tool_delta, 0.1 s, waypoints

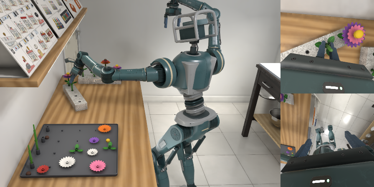R 249 415 1956, 0 100 0, 83 0 56, 110. L -451 773 1707, -44 90 4, 10 1 99, 15. Base. Camera 899, 2 45 89, 100 -4 0

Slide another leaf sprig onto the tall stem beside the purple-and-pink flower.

R500500500 L500500501501499499509 B500500500
